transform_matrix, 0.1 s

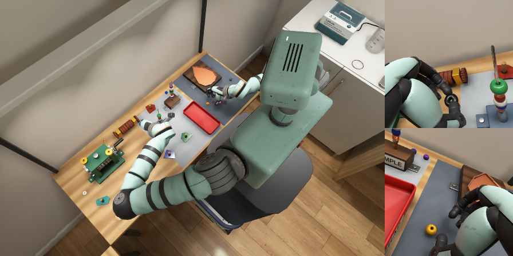R 343 -124 851, 8 36 -93, 97 -22 0, 17, tips 14 19 90, 14 60 91, 6 37 62. L 418 198 927, 18 -33 -93, -89 -46 -1, 6, tips 15 -25 91, 15 -50 91, 6 -36 59. Base. Camera -21 432 1970, 26 -31 -91, -71 -70 3
right matrix: 0.208 0.975 0.081 0.343 0.905 -0.223 0.363 -0.124 0.371 -0.002 -0.928 0.851; gripper: 0.017; thumb: 0.014 0.019 0.090; index: 0.014 0.060 0.091; middle: 0.006 0.037 0.062
left matrix: 0.424 -0.888 0.177 0.418 -0.824 -0.459 -0.332 0.198 0.376 -0.006 -0.927 0.927; gripper: 0.006; thumb: 0.015 -0.025 0.091; index: 0.015 -0.050 0.091; middle: 0.006 -0.036 0.059
base: 0.000 0.000 0.000

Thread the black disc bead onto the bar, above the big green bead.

right matrix: 0.208 0.975 0.082 0.343 0.905 -0.223 0.362 -0.124 0.372 -0.001 -0.928 0.852; thumb: 0.013 0.019 0.090; middle: 0.006 0.037 0.061
left matrix: 0.374 -0.914 0.156 0.419 -0.847 -0.405 -0.343 0.182 0.377 -0.004 -0.926 0.973; gripper: 0.004; thumb: 0.015 -0.026 0.090; index: 0.015 -0.048 0.091
